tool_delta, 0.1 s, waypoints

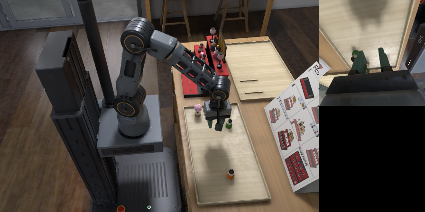R 176 864 736, 0 100 2, -100 0 -8, 34. Base. Camera 962, -4 72 70, 100 6 0

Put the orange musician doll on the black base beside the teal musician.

R563493500500502525500 B500500500
